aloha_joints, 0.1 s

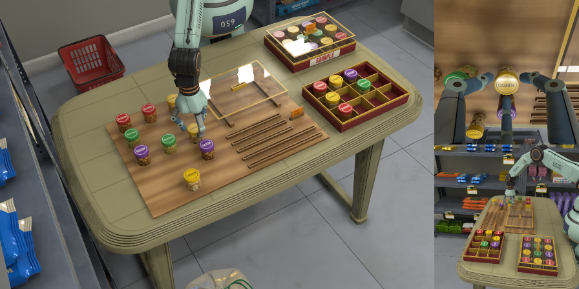R joints 35 56 73 6 45 -99, 477 -361 66, 0 0 -100, 50 86 0, 51, tips 0 -34 146, 29 17 146, -28 16 146. Torso joints 274. Base. Camera 1420 -711 1048, -62 28 -73, 47 88 -6
[0.616, 0.982, 1.269, 0.112, 0.780, -1.734, 0.36, 0.000, -0.034, 0.146, 0.029, 0.017, 0.146, -0.028, 0.016, 0.146, 0.274, 0.000, 0.000, 0.000]

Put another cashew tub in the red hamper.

[0.615, 0.992, 1.268, 0.113, 0.769, -1.735, 0.29, 0.000, -0.032, 0.146, 0.027, 0.015, 0.146, -0.026, 0.015, 0.146, 0.274, 0.000, 0.000, 0.000]
